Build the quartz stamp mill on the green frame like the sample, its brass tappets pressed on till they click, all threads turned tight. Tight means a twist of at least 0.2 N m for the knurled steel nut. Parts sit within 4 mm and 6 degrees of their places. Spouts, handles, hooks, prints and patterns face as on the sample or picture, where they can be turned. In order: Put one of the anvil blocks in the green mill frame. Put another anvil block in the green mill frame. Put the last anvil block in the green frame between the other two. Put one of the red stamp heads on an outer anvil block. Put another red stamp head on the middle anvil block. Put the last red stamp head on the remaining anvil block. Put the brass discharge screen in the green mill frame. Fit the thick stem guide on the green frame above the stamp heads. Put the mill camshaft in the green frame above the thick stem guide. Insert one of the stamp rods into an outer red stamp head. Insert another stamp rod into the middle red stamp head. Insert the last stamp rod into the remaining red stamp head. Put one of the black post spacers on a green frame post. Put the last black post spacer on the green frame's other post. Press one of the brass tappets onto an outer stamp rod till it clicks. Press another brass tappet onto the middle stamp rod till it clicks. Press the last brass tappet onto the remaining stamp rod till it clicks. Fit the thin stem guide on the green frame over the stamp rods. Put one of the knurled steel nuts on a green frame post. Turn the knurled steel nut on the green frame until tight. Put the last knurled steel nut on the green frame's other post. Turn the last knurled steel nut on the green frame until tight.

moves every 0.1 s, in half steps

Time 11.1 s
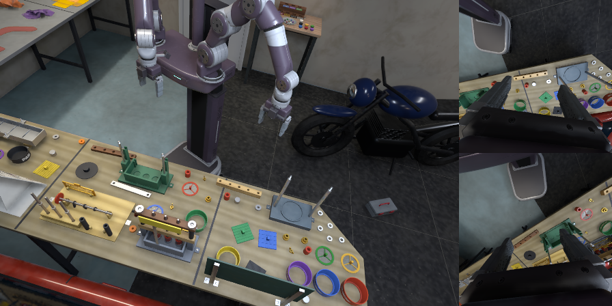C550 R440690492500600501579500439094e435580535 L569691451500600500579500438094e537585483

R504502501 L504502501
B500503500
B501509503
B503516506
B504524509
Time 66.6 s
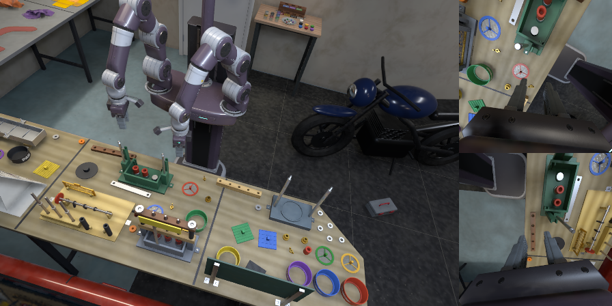C550 R416718460501600500501500400035e435607500 L478728437499600501499499600036e508617466

R489506508 B534547502
B530540502
B524531501
R499502504500500500500 B517521500
R499500508 B510512500
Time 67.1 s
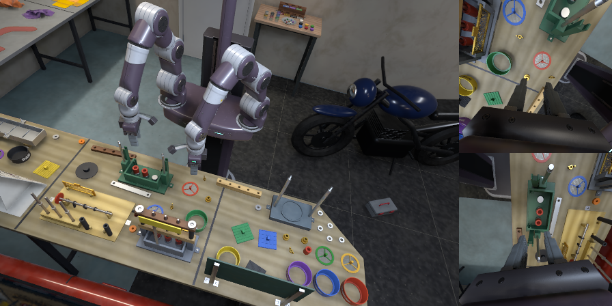C550 R431719440501600501501501400035e450608479 L493729417500600501499499600036e523617447

hold
hold
hold
hold
R505502497
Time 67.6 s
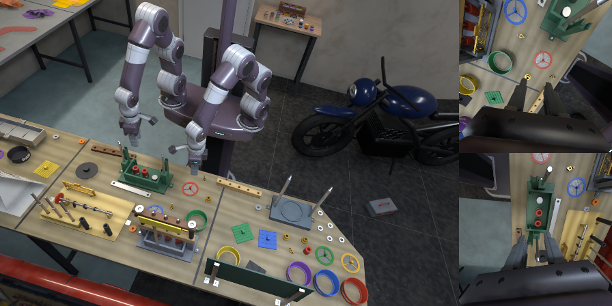C550 R431719440502600500501500400035e450608478 L493729417500600501499499600036e523617446

hold
hold
hold
R484498514 L519508495500508500500
R464496525 L543514485500514500500
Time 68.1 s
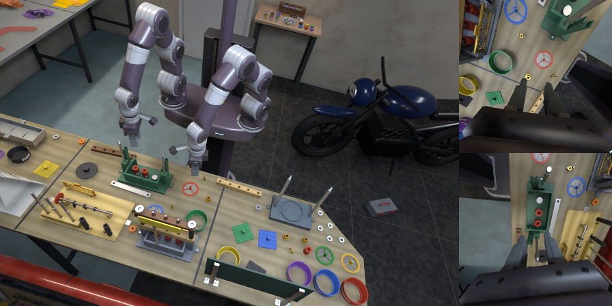C550 R431719440502600500502500400035e450608479 L494729417500600501500499600036e524617445

R444494536 L567522472500520500500
R428494545 L582528466498524498500
R419494550 L591530464498526498500
R417496552 L593530462498526498500
R413502551 L597532461499524494500
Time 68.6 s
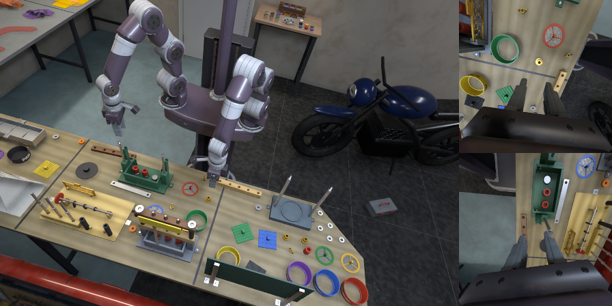C550 R411717452503600500502499400035e443608483 L516736407501600501523499597036e532620437

R413506551504500503500 L599532461497524491500
R418510546 L596530458495522493500
R427510541 L596530458495518491500
R446508532 L596528458495514491500
R464504521 L596528456497512493500
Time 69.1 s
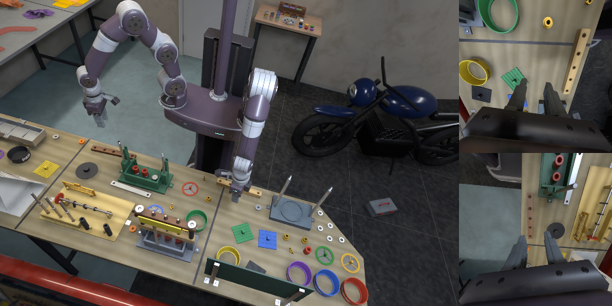C550 R390719463503600500502500400035e431611484 L542744395506600498541499591036e544625426

R482502511 L598528455497512493500
L597526453497510493512
L595524452497508493500
L595524452497508495500
L592524454496508497500
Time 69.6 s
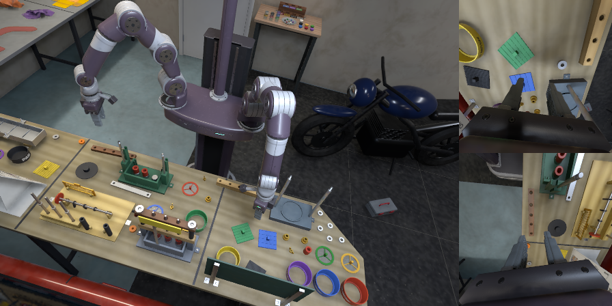C550 R388719464502600501502501400035e430612485 L568751382510599496549499587048e559634417

L592524454496508497500
L595524450499508496500
L595524452499508496500
R500502502 L593524452498508498500
L593526452498510498500
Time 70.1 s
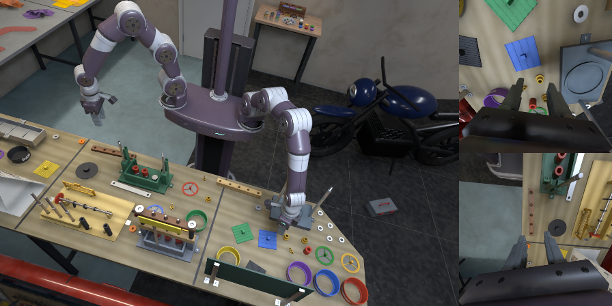C550 R388719464502600501502501400035e430612485 L593758369510599495556499583048e575646411

L593526452496510497500
L591528452496512497500
L586530455498514498500
L577530460498516498500
L553524472496516497500
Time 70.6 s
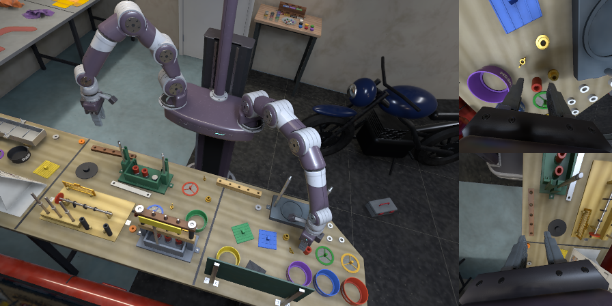C550 R388719464502600501502501400035e430612485 L617766356510599493566499575048e588664407

L527516486497514495500
L511508494
hold
L500500500498500500500
hold
